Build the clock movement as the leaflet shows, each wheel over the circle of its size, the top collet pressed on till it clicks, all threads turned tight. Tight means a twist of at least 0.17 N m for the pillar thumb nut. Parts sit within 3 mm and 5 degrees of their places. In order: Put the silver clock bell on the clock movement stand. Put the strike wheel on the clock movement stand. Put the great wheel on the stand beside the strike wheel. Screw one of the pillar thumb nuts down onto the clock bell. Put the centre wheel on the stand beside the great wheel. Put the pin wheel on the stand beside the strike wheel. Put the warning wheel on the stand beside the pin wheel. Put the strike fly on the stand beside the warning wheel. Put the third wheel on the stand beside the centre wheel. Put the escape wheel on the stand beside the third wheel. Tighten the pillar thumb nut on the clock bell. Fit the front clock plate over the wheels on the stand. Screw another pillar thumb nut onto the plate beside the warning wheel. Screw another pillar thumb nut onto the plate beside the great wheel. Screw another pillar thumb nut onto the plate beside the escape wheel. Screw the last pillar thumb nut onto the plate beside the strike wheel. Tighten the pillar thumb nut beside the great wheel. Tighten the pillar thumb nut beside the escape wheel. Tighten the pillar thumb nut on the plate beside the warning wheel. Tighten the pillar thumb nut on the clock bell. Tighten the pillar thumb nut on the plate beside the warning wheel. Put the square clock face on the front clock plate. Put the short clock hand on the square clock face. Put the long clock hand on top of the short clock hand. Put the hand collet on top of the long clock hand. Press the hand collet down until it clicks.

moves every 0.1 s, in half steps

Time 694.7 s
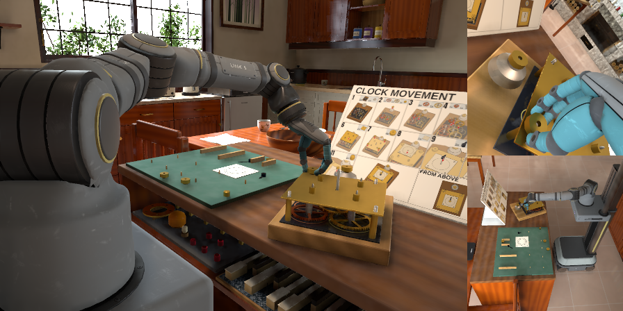C515 R546554432501600501581500441016t509523604i520551606m505550605e465500392

hold
Rt510518495
R499498506498498500500
R502500500500500500500
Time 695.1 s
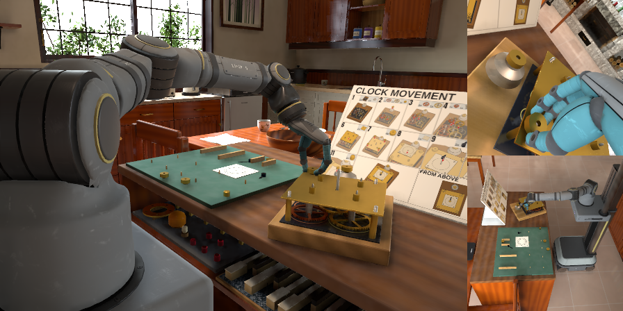C515 R546554432501600501580500439016t510523605i520551606m505550605e466500392

hold
hold
hold
R501498506498498500500t506511497i498493497m500497498
